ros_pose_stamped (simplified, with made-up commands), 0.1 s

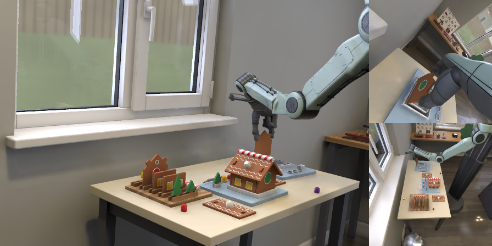R 335 -597 133, -15 11 -98, -69 -72 2, 58, tips 20 4 149, 20 107 150, 8 54 76, -14 52 67. Base. Camera 524 1464 501, 8 -98 -17, -99 -9 8
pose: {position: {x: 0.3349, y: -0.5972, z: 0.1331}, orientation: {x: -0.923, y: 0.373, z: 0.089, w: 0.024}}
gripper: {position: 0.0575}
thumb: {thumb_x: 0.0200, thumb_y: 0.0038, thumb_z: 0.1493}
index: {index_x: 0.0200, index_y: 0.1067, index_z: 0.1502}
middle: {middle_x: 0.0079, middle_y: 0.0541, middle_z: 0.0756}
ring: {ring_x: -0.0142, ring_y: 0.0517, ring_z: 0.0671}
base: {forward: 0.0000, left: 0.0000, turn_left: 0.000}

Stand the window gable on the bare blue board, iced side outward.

pose: {position: {x: 0.3344, y: -0.5978, z: 0.1289}, orientation: {x: -0.924, y: 0.371, z: 0.089, w: 0.022}}
gripper: {position: 0.0421}
thumb: {thumb_x: 0.0197, thumb_y: 0.0144, thumb_z: 0.1492}
index: {index_x: 0.0198, index_y: 0.0971, index_z: 0.1514}
middle: {middle_x: 0.0079, middle_y: 0.0541, middle_z: 0.0764}
base: {forward: 0.0002, left: 0.0000, turn_left: 0.000}
